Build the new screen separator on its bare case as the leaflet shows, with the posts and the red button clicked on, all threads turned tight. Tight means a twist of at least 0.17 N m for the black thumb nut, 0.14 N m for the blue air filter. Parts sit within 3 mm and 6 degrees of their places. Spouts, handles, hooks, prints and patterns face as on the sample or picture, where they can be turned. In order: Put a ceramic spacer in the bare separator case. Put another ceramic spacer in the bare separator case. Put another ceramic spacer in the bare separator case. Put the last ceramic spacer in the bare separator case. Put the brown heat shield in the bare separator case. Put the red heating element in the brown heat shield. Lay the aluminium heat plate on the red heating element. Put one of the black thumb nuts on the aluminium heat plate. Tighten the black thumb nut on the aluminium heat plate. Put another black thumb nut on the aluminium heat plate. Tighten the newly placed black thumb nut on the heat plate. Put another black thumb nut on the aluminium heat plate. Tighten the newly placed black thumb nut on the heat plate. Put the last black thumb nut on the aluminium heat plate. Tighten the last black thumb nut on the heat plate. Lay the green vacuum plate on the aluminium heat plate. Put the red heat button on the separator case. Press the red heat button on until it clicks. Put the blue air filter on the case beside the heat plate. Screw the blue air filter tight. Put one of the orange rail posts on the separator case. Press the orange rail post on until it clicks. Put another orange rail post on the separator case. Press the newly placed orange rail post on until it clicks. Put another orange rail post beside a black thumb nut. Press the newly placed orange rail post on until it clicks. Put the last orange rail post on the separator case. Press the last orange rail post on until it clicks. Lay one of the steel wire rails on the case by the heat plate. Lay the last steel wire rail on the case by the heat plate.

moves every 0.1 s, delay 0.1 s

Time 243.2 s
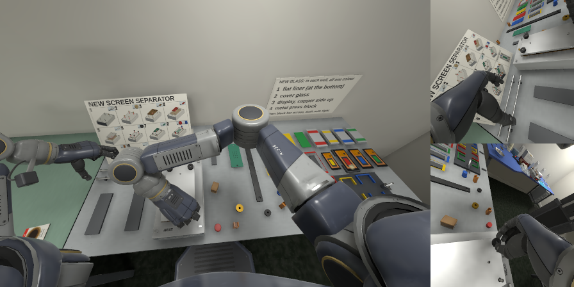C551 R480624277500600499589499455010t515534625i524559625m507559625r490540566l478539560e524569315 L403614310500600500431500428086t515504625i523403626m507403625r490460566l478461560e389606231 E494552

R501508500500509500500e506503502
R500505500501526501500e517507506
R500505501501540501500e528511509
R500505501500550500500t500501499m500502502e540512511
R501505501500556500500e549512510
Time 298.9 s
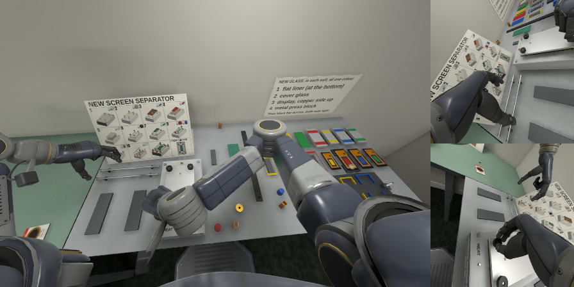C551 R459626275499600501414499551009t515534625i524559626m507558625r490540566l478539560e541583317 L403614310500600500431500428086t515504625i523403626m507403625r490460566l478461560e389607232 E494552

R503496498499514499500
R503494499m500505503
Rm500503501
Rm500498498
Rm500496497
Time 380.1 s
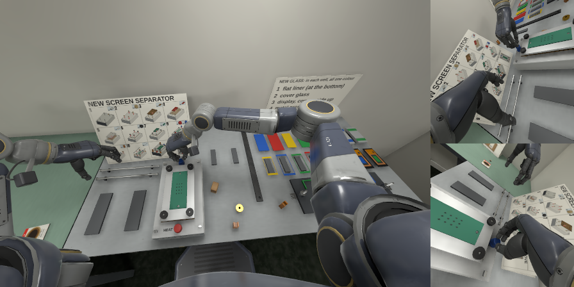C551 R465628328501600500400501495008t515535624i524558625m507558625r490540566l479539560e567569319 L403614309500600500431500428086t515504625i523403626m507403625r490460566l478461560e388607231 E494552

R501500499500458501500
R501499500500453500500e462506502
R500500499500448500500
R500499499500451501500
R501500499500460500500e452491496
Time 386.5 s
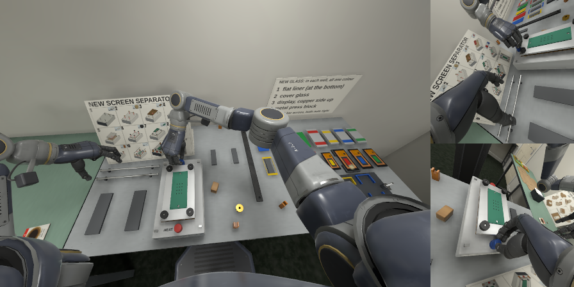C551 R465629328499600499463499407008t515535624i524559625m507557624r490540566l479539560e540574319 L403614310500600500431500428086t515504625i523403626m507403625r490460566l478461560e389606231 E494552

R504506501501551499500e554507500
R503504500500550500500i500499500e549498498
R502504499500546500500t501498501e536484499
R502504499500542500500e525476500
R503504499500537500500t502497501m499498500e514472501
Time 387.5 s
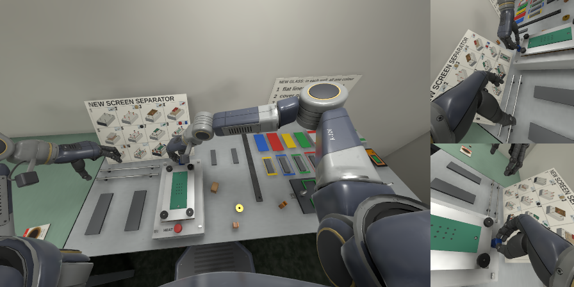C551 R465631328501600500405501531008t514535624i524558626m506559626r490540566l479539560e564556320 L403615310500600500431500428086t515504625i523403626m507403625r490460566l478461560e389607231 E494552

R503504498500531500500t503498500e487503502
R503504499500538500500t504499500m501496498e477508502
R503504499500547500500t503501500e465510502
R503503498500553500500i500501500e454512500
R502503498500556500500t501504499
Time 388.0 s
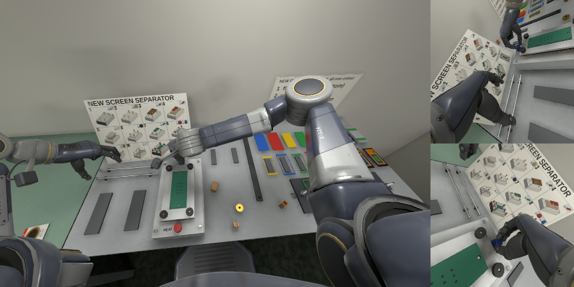C551 R464629328500600500445501583011t515532625i523556624m507560626r490540566l479539560e553555321 L403614310500600500431500428086t515504625i523403626m507403625r490460566l478461560e389606231 E494552

R502503497501550500500t501510497i500499500m499495498r500500498l500500498e452514494
R502503497501542499500m499496498r500500497
R502499498500527499500t502508498m499495498l501500497
R503494498499511500500t501507498r500500497
R503493498500503501500t501506498l500501498e498494499
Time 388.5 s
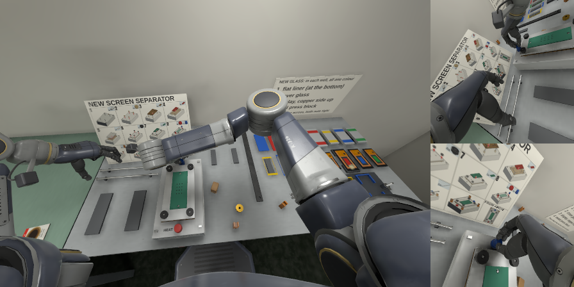C551 R464630328500600500520500598007t514536624i523556624m506560626r490540564l479539558e533561319 L403614310500600500431500428086t515504625i523403626m507403625r490460566l478461560e389606231 E494552

Rt499496502i500502501m500499500r499500500l500501500
Rr500500502l500500503
Rr500500502l500500502
Rt500497500i500502500m500502500r500500502l500500502
R501500500500489500500t500490500i500510500m500510500r500500502l500500501
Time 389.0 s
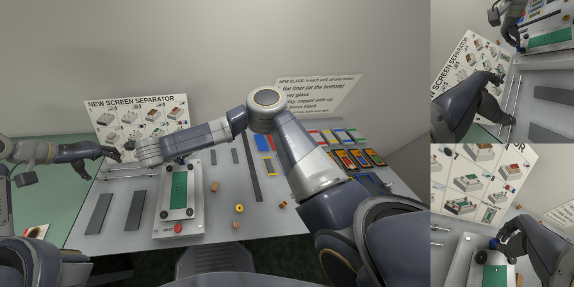C551 R465628328500600500525500597007t515536625i523558625m506558625r490540564l479540558e532559319 L403614310500600500431500428086t515504625i523403626m507403625r490460566l478461560e389606231 E494552

R501499500500475500500t500488500i500512500m500512500r500500502
R502499499500462500500e536491507
R502499499500452500500e546489506
R502499499500448501500e550492503
R502500499500448501500e548493500
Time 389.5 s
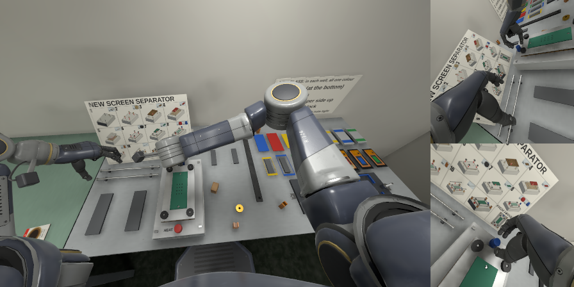C551 R465629328501600500482500598030t514525625i523570625m506569625r490540566l478540559e546557321 L403615310500600500431500428086t515504625i523403626m507403625r490460566l478461560e389607231 E494552

R501499499500453501500e535487497
R501499500500462500500
R501499500499468500500e515493497
R501498500499469501500
R501499501500470501500
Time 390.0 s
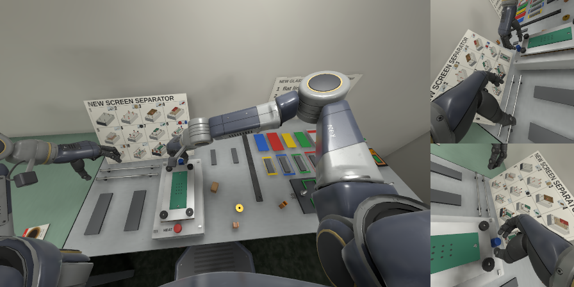C551 R465628327501600500411502546031t514524625i523570625m506570625r490540566l479540559e563551320 L403614309500600500431500428086t515504625i523403626m507403625r490460566l478461560e389606231 E494552

R501499501500470501500
R501499499500469501500e506543500
R501499499500468501500e499546499
R501500499500466500500
R501503498501473500500
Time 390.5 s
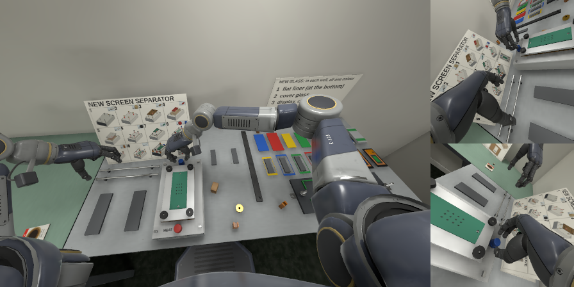C551 R465628328500600499400500496031t514524625i523570625m506570625r490540566l479540559e566567320 L403614309500600500431500428086t515504625i523403626m507403625r490460566l478461560e389606231 E494552

R501507499501487500500
R501510499
R501510499
R502507499
R501503499
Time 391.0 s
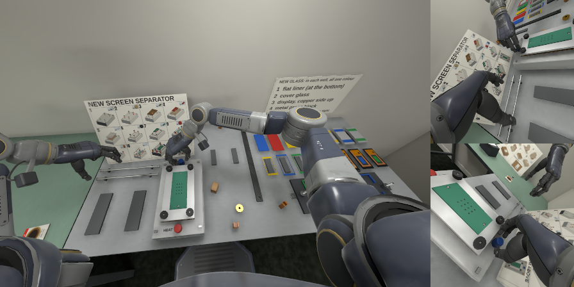C551 R465632328500600500406500466031t514524625i523570625m506570625r490540566l479540559e563574319 L403614309500600500431500428086t515504625i523403626m507403625r490460566l478461560e389606231 E494552

hold
R501500499i501500500
hold
Rt501507500i501495500m500492500
Rt501506500i500495500m500490500
Rt500506500i500495500m500495500
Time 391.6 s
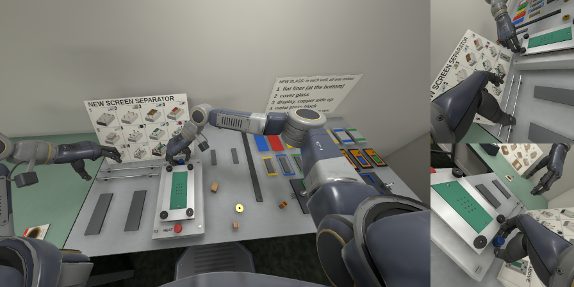C551 R465633328500600500406500467028t515525625i524569625m506568625r490540566l479540559e563575319 L403614309500600500431500428086t515504625i523403626m507403625r490460566l478461560e389606231 E494552

Rt500505500i500495500
Rt500502499i500499500m500498499
Rt501507497i499497499m500495498r500500498l500500499
Rt501512496i499495498m500492497r500500497l501500497
Rt501512496i499494498r500500497
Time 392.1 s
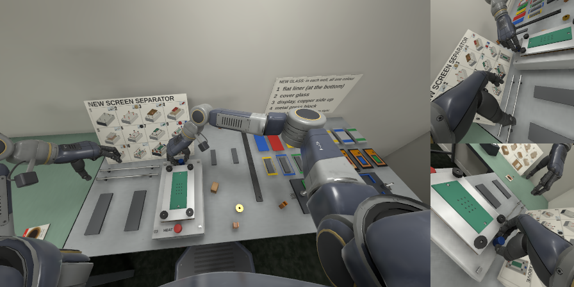C551 R465633328501600500406500467015t515532624i523563625m506563625r490540565l478540559e563575319 L403614309500600500431500428086t515504625i523403626m507403625r490460566l478461560e389606231 E494552

R501499499500503500500t501512496i499494498m500492497r500500497l501501498
R501499499500508501500r500500497l500500498
R501498499500512501500r500500497l500500498e508492500
R501498499500513500500r500500497l500500498
R501498500500518500500r500501497l500501498
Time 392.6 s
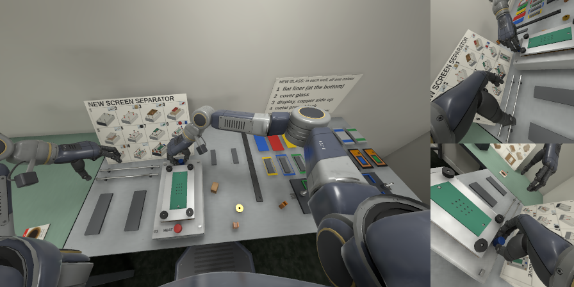C551 R465633328500600500403500477014t515533623i523562625m507563625r490540561l479540555e565573319 L403614309500600500431500428086t515504625i523403626m507403625r490460566l478461560e389606231 E494552

R501499500501526500500t503513497m499491497l500501498
R501499499501530500500t504516495i499494498m499489496r500501498l500501498
R501499499500532500500t505518494i499493498m499488495l500501498e501487501
R501499499499533500500r499501499e499510499
R501499500500532500500t508517494r499501499e497526498
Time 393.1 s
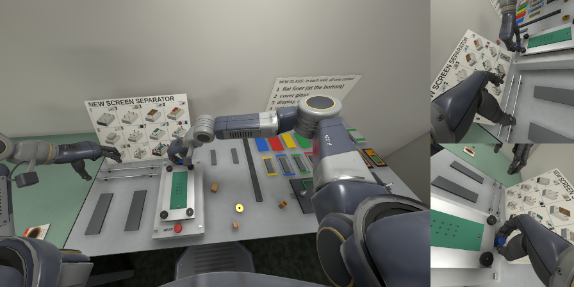C551 R465633328501600500404500529013t511534623i524561624m506563625r490541557l478542551e567565320 L403615310500600500431500428086t515504625i523403626m507403625r490460566l478461560e389607231 E494552

R501499500500530500500e492526498
R501499500500525500500t510517494r500501499
R501499500501514500500
Rt511517494i497492497
hold
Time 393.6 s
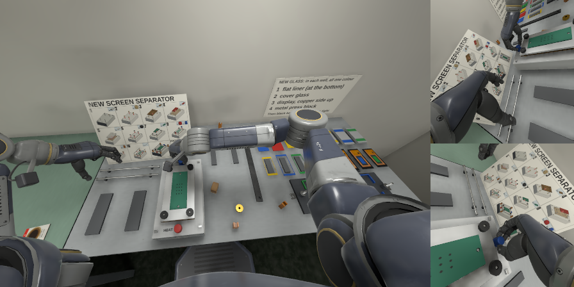C551 R465633328500600500423500564012t510534623i525561625m506561625r490542556l478542551e564575319 L403615309500600500431500428086t515504625i523403626m507403625r490460566l478461560e389607231 E494552

hold
Rt512517494r500501500
hold
R500498498
Rt513518494
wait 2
Rt509511497i499495498m500494497
R501497498500499500500t501502500i500499500m500499500
R501497498500493501500t500499500i500501500m500501500
R501498498500487501500t500498500i500502500m500502500
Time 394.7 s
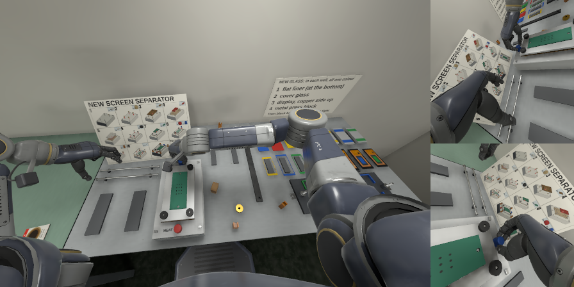C551 R465633328501600500423500563013t511533624i524562625m506561625r490543556l478542551e564574319 L403615309500600500431500428086t515504625i523403626m507403625r490460566l478461560e389607230 E494552

R501499499500484500500t500497500i500503500m500503500
R501500499500481499500t501493500i500506500m500506500r500499501l500499501e505490501
R501501499500476500500t503493500m500507499r500500503l500500503e505487501
R502500500500470500500m500504499r500499504l500499503
R502499501500467500500t503498500m500502500r500499503l501498506
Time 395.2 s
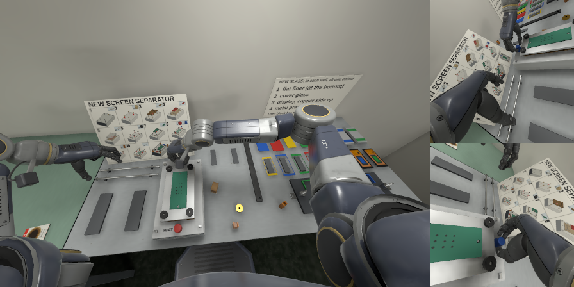C551 R465633327501600500406501534027t512526624i524568625m506568625r490543557l478541552e567571319 L403615309500600500431500428086t515504625i523403626m507403625r490460566l478461560e389607231 E494552

R501499501500466501500t502499501r500497504l500499503
R501499499500466501500r500498504l500500503
R501499498500476501500i500501500r500498503l500500502
R500499498500490500500r500500502
R501500499500498500500r500500502
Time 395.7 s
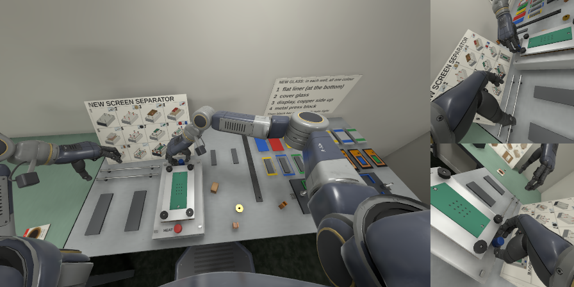C551 R465633328500600500402500478031t515524625i524569625m506570625r490540564l478540558e565577318 L403615309500600500431500428086t515504625i523403626m507403625r490460566l478461560e389607230 E494552

Rl501500501
hold
R501499499l501499501
hold
Rt500506499i500495500m500494500
Ri500490500m500490500
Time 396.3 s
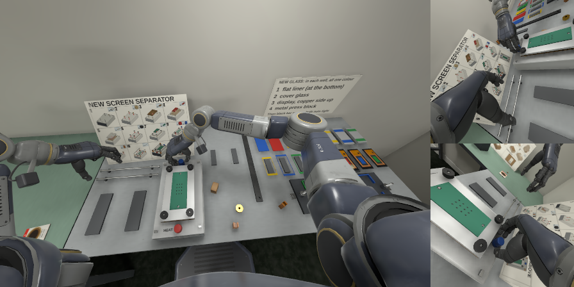C551 R465633328500600500403500476031t515524625i524570625m506570625r490540566l479539560e565577318 L403615309500600500431500428086t515504625i523403626m507403625r490460566l478461560e389607231 E494552

Rt500505500i500494500m500495500
Rt500503500i500496500m500495500
Rt500503500i500498500
Rt500504500
Rt501504499i499499500m500498499r500501500l500500499
Rt501510497i499496498m500495497r500501498l500500498
Rt501513496i499494498m500493497r500500497l501500497
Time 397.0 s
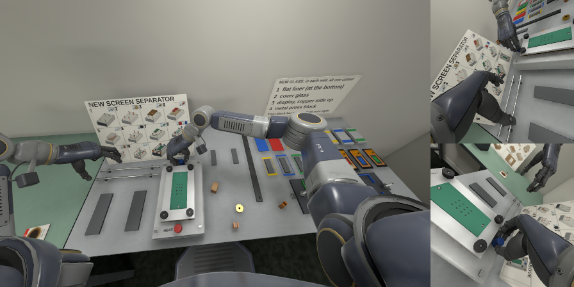C551 R465633328500600500403500476016t515531624i524561625m506562626r490540566l479539559e565577318 L403615309500600500431500428086t515504625i523403626m507403625r490460566l478461560e389607231 E494552

Rr500500497
R501499499500503500500t501513496i499493498m500492497r500500497l501500497
R501500499500510500500r500500497e505493501
R502500499501518500500r500500497l500500498
R502500499501524499500r500500497l500500498
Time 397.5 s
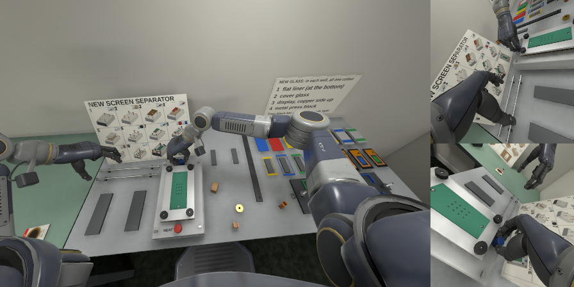C551 R465633328500600500401500486013t514532624i524560625m507561625r491540561l480539555e565576319 L403615309500600500431500428086t515504625i523403626m507403625r490460566l478461560e389606231 E494552

R501500500500528500500t504515495m499491496l500500498
R502500500500529500500t506517494i498493498m499489495r499501498l500501498
R502500500500529500500t507519494i498492498m499488495
R501500500500530500500t508518494r500501498l500501499e492492502
R501499500500529500500t510518494r500501499l500501499
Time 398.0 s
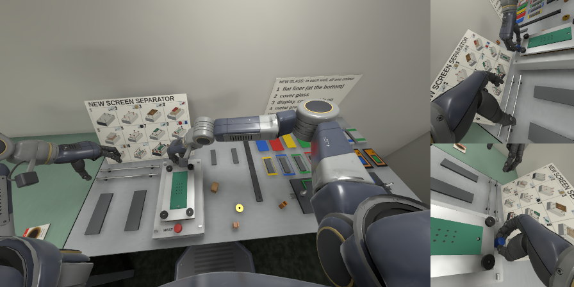C551 R465633328500600500407500537012t509533623i524558625m507562625r490540558l479540552e567568320 L403615310500600500431500428086t515504625i523403626m507403625r490460566l478461560e389607231 E494552

R502499501500524500500t512516495i498495498m499489495
R502499501500518500500t514514496i498497498m499490496r500501499l500501499e491504501
R502499501501510500500t514513497i498497499r500501499l500501499
Rt512512496i498495498r500501499
Rt511514496i498494498m499489496r499502499
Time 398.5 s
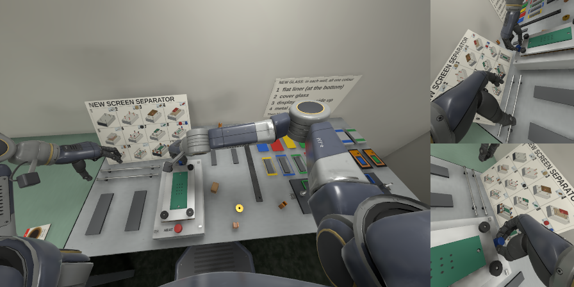C551 R465633328500600501423499564013t512533624i524559625m506562625r490542556l478542551e563569320 L403615310500600500431500428086t515504625i523403626m507403625r490460566l478461560e389607231 E494552

Rm499490496
Rt504509498i499496499m500494498r500501500
Rt500501500i500499500m500499500r501499500
R502499500499498499500t499499500i500501500m500501500
R502500500499491499500t499498500i500503500m500503500r500499500
R502500500500485500500t500497500i500504500m500504500
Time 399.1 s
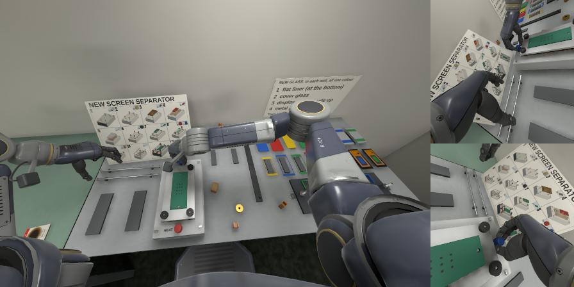C551 R465633328501600500421501562016t514531624i524561625m506563626r491542556l478542551e563569320 L403615310500600500431500428086t515504625i523403626m507403625r490460566l478461560e389607231 E494552

R502500500500483500500t500494500i500507500m500506500r500499502l500499501e507493500
R502500499500480500500t500494500i499508500r500499504l500499503e506489500
R501499499500474500500i499505500m500503499r500499507l501497504
R500499500500470501500t501498500l501499505
R501500499500469501500r499499504
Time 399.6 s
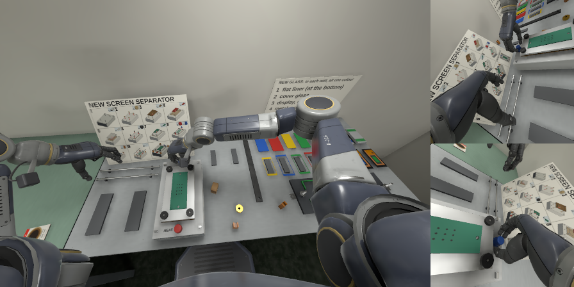C551 R465633328501600500403501526030t514524624i523570625m506570625r491541561l479539554e567565320 L403615309500600500431500428086t515504625i523403626m507403625r490460566l478461560e389607231 E494552

R501499499500467500500l500500502
R501499499500467500500r500500502l500500502e489519500
R500499498500477501500r500500502
Rr500500502l500500502
hold
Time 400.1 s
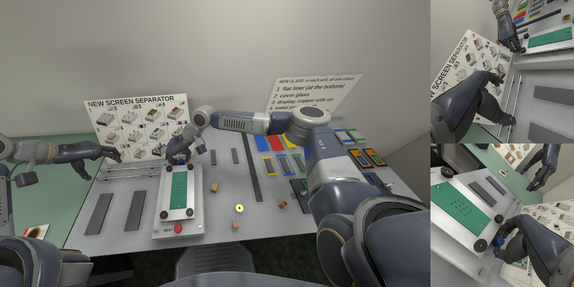C551 R465632328500600500403500476031t515524624i523570625m506570625r490540565l478539558e565573319 L403614309500600500431500428086t515504625i523403626m507403625r490460566l478461560e389606231 E494552

R502499499500500500500
hold
Rt500503500i500497500m500497500
Rt500504500i500490500m500490500
Rt500504500i500496500m500496500
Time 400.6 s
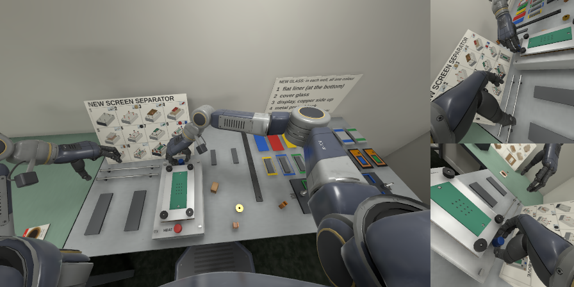C551 R465632328500600500403500476028t515525624i523568625m506568625r490540566l478539559e564573319 L403614309500600500431500428086t515504625i523403626m507403625r490460566l478461560e389606231 E494552

Rt500504500i500495500m500495500
Rt500504500i500497500m500499500
Rt500504500m501500500
Rt500501500i500499500m500499500
Rt500505498i499496498m500496498r500500499
Rt501512496i499493497m499492497r500500497l501500497
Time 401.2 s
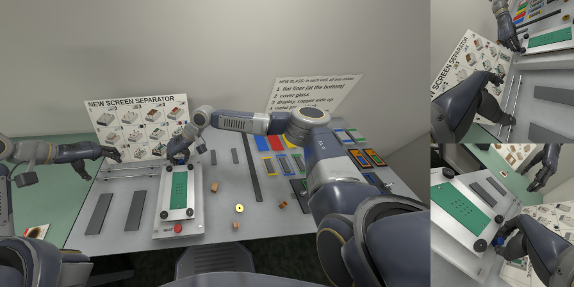C551 R465632328500600500403500476016t515531624i524562626m506563625r490540566l478539559e565573319 L403614309500600500431500428086t515504625i523403626m507403625r490460566l478461560e389606231 E494552

R501500499t501517494i499490496m499491496
R501499499500501500500t501513496i499492498m500493497r500500497
R501499500500507500500t501511497i499493498m500494498r500500497l501501498
R501500500500515500500l501501498
R502500500500522500500r500500497l500500498e507483501
R502500500500527500500l500500498
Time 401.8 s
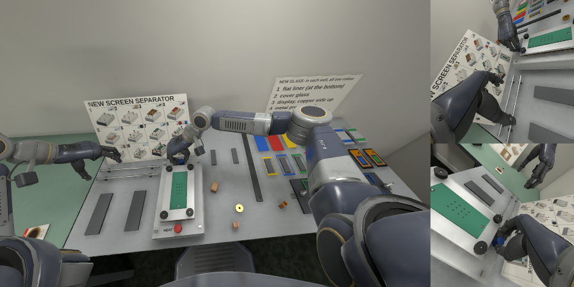C551 R465633328500600500401500487014t515532624i524560625m506561625r490540561l479540555e566572319 L403614309500600500431500428086t515504625i523403626m507403625r490460566l478461560e389606231 E494552

R501500500501529500500t504513496m500493497r500501497l500500498
R501500500501529500500t506514495i498493497m500491496l500501498
R501500499500529500500t507517494i498491497m499490496r500501498
R502500500500529500500r500501498l500501499
R502499500500526500500t510517494m499489495l500501499
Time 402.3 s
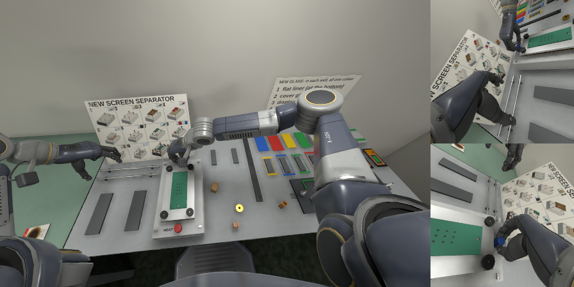C551 R465633328501600500407501538012t510534623i525559624m507562625r490541558l478541552e565561320 L403615310500600500431500428086t515504625i523403626m507403625r490460566l478461560e389607231 E494552

R501499500500522500500i497492497r500501499e490502502
R501499500500513500500
R501499500500505500500t513516495i497491497r499502499
hold
Rt515517494
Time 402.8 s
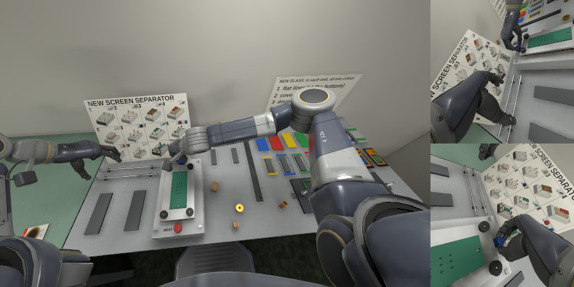C551 R465632328500600500423500564011t509534622i525559625m506561625r490542556l478542551e562561321 L403614310500600500431500428086t515504625i523403626m507403625r490460566l478461560e389606231 E494552

Rt512514496i497492497m500492497
Rt505505499i499497499m500497499
R501498499t500499500i500501500m500501500
R502496499t500498500i500502500m500502500
R501492498t500497500i500502500m500504500
R501486498t500496500i500503500m500504500
R501482498t502494501i499507500m500506500r501498503l500500502
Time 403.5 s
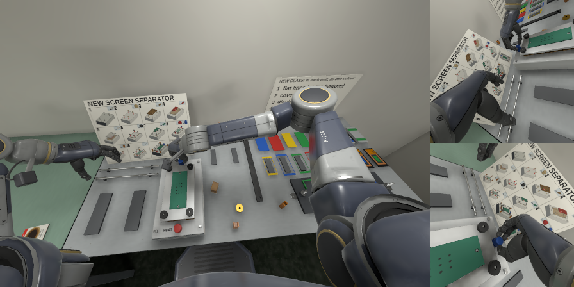C551 R465630328500600500424500565016t509531623i526562625m506563625r490543556l478542551e562560321 L403614309500600500431500428086t515504625i523403626m507403625r490460566l478461560e389606231 E494552

R501484499t504494501r501496504l501498505
R501489500t504496501i499504500r500499505l500499503
R501494499t503498500r500499503l501498505
Rt502499500i499501500r500500502
Rr500500502l501499504
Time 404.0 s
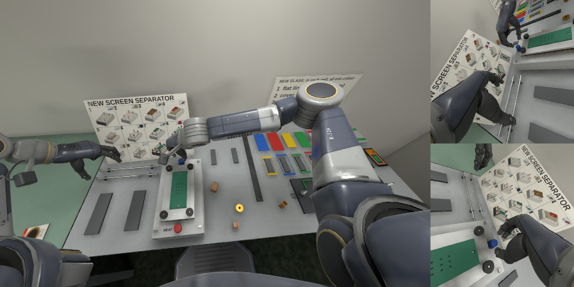C551 R465624328500600500424501565029t513525624i524569625m506569625r490541561l478540555e562557321 L403614309500600500431500428086t515504625i523403626m507403625r490460566l478461560e388606231 E494552

Rr500500502l500500502
R501500500t501496500i500504500m500505500r500500502
R503500502501501501500t501495500r500500502l500500501
R506501506501503502500r500500502e504498499
R511502513502506503500r500500502e510501499
